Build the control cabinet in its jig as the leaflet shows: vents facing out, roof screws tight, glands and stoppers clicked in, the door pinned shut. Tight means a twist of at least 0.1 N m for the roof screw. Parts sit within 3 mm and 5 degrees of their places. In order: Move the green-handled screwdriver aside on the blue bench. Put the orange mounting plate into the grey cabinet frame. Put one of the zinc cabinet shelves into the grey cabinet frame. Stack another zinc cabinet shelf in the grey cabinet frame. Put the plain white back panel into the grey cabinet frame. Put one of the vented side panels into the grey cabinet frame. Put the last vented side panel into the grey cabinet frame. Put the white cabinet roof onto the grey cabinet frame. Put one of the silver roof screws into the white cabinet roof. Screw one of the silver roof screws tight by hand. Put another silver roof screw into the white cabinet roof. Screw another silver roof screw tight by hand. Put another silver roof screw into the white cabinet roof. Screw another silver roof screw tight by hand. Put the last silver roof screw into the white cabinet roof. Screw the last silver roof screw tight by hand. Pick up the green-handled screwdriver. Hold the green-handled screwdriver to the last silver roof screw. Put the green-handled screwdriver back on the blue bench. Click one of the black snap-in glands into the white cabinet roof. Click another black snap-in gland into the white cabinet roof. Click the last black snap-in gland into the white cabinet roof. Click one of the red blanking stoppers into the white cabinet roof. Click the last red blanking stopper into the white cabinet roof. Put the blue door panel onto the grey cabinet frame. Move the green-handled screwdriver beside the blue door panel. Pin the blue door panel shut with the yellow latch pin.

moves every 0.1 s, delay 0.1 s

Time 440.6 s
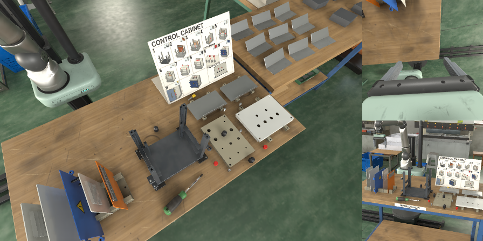C561 R354604304500600500416500446110e335553392

hold
B500503500
B500511500
B500523500
B500534499
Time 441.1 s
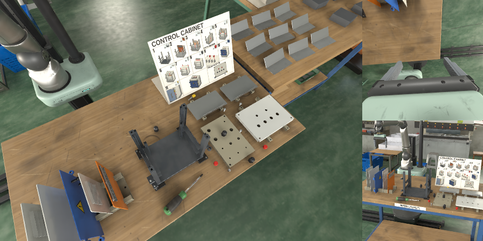C561 R358605307500600500415500447110e339553395

B500544499
B500551499
B500558499
B499562499
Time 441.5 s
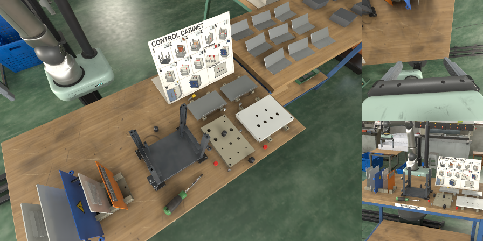C561 R376604318500600500415500447110e358553407

B499564499
B500564499
B500563499
B500559499
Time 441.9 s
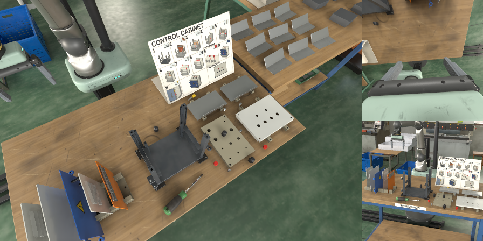C561 R400604334500600500415500447110e382553422

B499553499
B499545499
B500536500
B500526500
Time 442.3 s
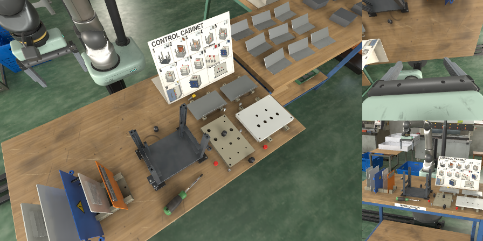C561 R416604344500600500415500447110e396553431

B500516500
hold
hold
hold
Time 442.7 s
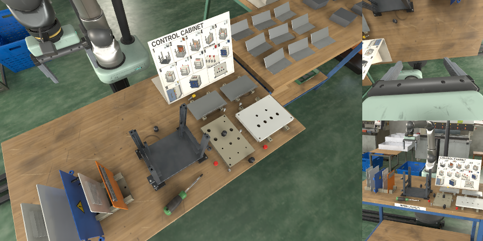C561 R421604347500600500415500447110e403553435

hold
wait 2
R500499500
R500495500e500495500
R500489500e500488500
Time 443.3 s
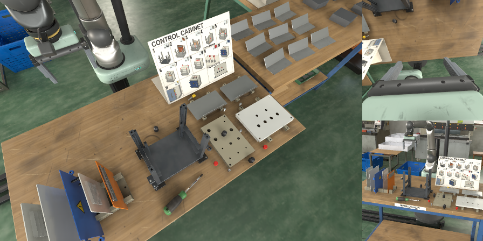C561 R421604347500600500415500447110e402552435

R500482500e500482500
R500477500e500480500
R500475500e500480500
R500478500e500480500
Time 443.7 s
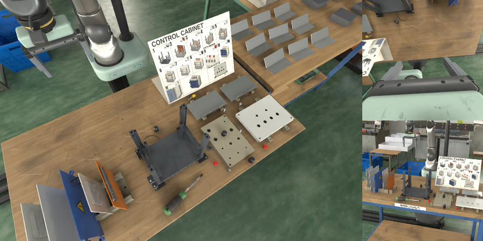C561 R421597347500600500415500447110e403546435

R500479500e500480500
R500480500e500480500
R500481500e500480500
R500480500e500480500
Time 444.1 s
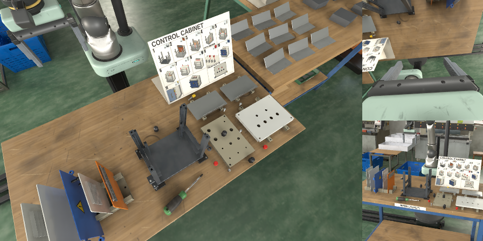C561 R421587347500600500415500447110e403537435

R500480500e500480500
R500481500e500480500
R500481500e500480500
R500483500e500480500
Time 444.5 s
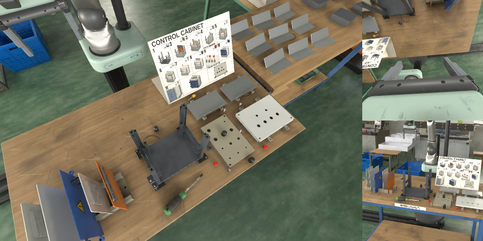C561 R421578347500600500415500447110e403529435

R500489500e500482501
R500496500
hold
hold
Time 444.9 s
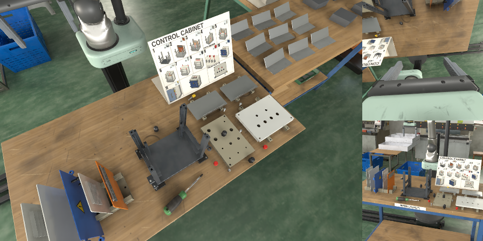C561 R421573347500600500415500447110e403521435

hold
hold
R507503498500500500495
R515508495500500500484
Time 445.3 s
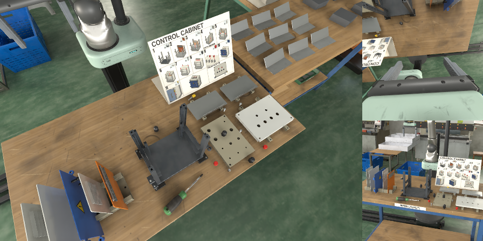C561 R422574347500600500415500447105e403522435

R526513491
R534518488500500500487
R540521486
R543522485500500500487
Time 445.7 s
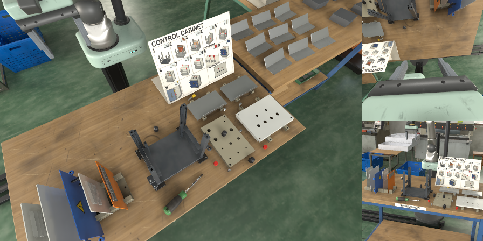C561 R433580342500600500415500447081e405523430

R543522484
R543523485500499500487
R543523485
R544523485499500499487
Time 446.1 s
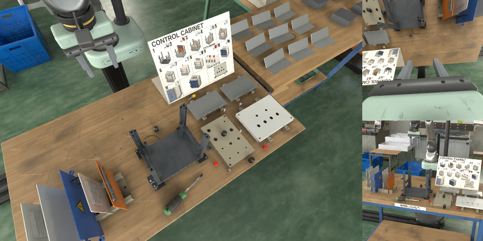C561 R455591334499600501415500447055e414529414

R544523485
R543522485500500500487
R543522485
R542523485499500500489
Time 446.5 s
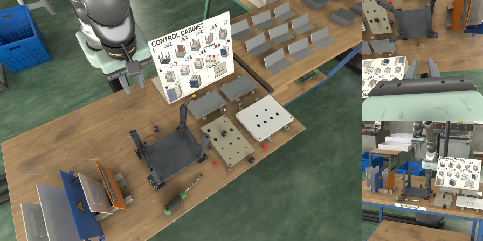C561 R472600328499600501415500447029e422535405

R540521486499500499500
R536519487500499499496
R527515490
R517509494
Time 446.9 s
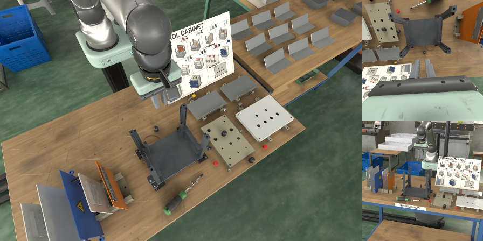C561 R488609322500600501416500446014e433546395

R508503498
hold
hold
hold
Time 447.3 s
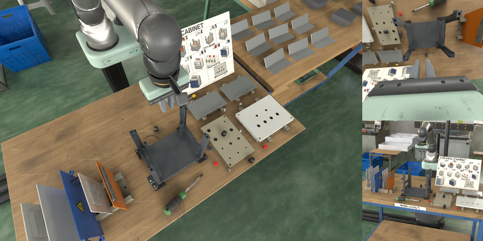C561 R491611321500600500416500446014e436550392

hold
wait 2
R502506494499507497500
R504513487498516494500
R506522479498525491500
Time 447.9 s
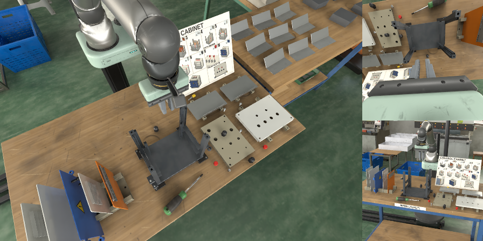C561 R492613318504600499410503456014e436551392

R509528473497532488500
R510531469497536486500
R510532467496538486500
R510535466496538486500
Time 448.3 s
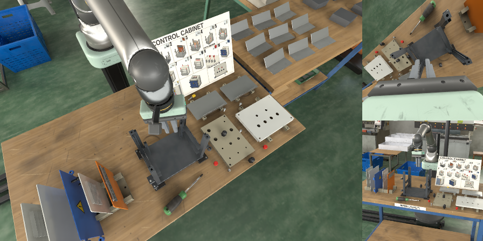C561 R496625307518598489402518500014e436554389

R510536467497536486500
R509535470497529488500
R509535474498523490500
R510539475499518492500
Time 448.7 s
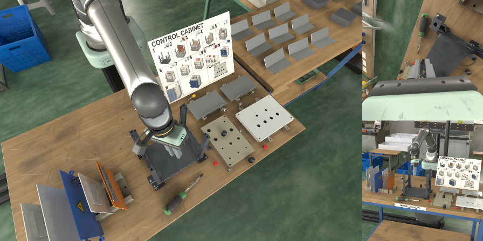C561 R499640293527593474418536544014e439560384

R511544475499514493500
R511546476499511494500
R511545478499508494500
R510541483500505496500
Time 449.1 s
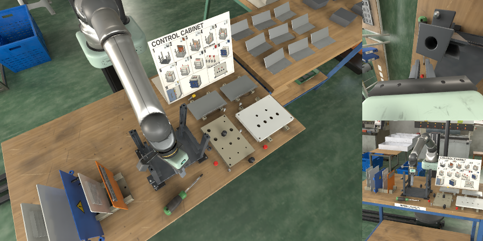C561 R504659282530590468432544559014e444575377

R508536487500503498500
R506528492
R504521495
R502510497
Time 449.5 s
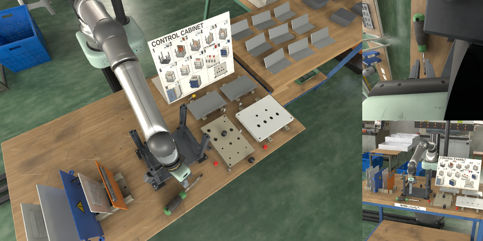C561 R507674277531589467436546562014e447591372

hold
hold
hold
hold
hold
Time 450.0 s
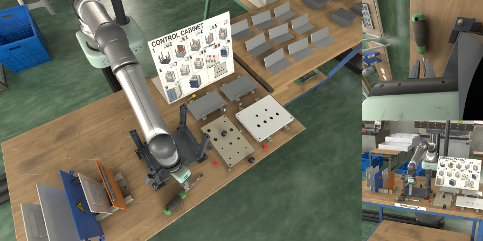C561 R507675277531589466436546562014e447594371

hold
R503508498500500500503
R506515496
R506518495
R506515494500501499495
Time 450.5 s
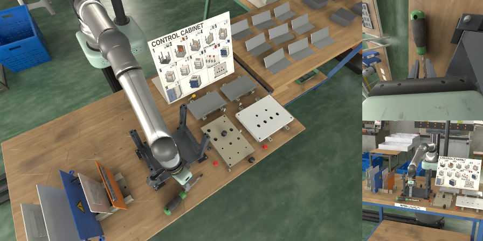C561 R508679276531589467436546562017e448598371

R505513495
R504511496
R502505498
hold
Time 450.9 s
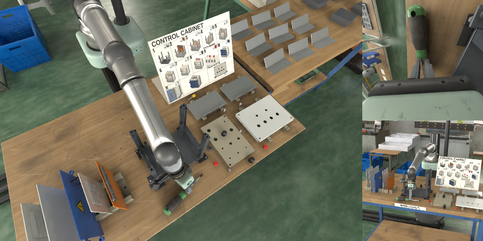C561 R510684274532589466437546563012e448609370

R500501500500500500488
hold
hold
hold
R497494502500500500500
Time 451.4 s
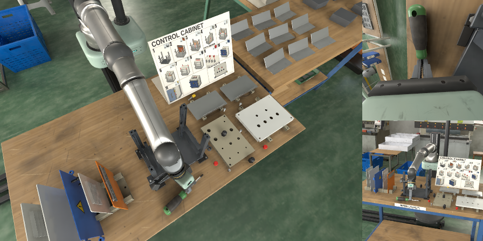C561 R510684273532589466437546562005e449609370

R495486505
R495475505
R496468505
R497458505
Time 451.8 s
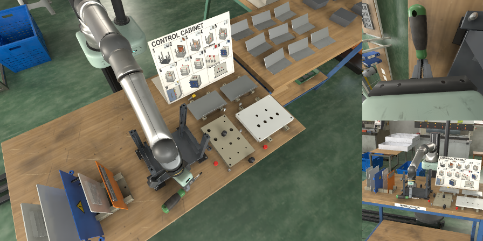C561 R509679275532588466437547562005e448600371

R498450505
R498447504
R498448504
R497447504
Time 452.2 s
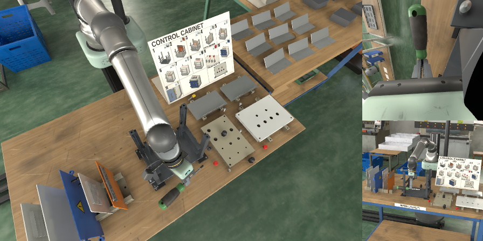C561 R508658277532588466437547562005e446585374

R497447505
R495448508
R492451513
R484460524500501500500
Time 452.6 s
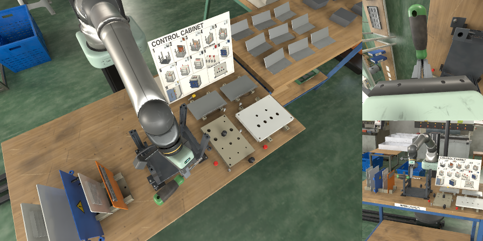C561 R506632280532588466437547562005e443569381

R477471533500502500500
R473483539500503500500
R471494542501503501500e477455534
R470499543501502501500e476461534
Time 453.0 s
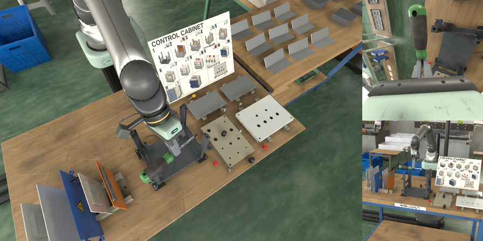C561 R497622293531588464439547564005e437551392

R469500544501502501500
R469501544501503501500
R470503544500503500500
R471506543500502500500
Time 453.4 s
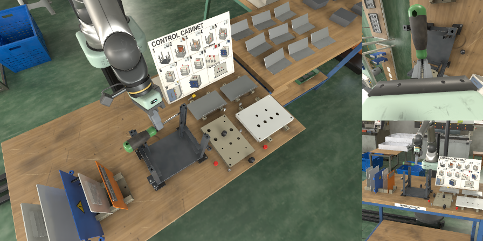C561 R484621313529589464441546566005e427535408

R471510542501502501500
R473519539501502501500
R476528536501502500500
R481537531
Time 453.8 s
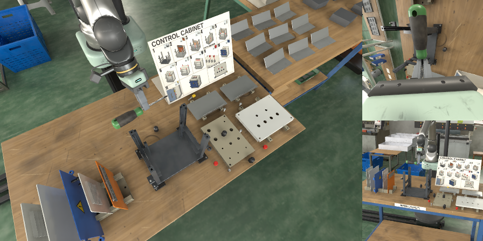C561 R472626332528589463444546568005e419527421

R485543525500501501500
R489547520
R491549517
R492550515
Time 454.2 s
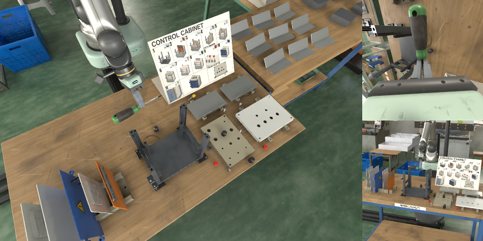C561 R464648344527589462444546569005e419529417

R492549515
R493547514
R494543513
R495532510
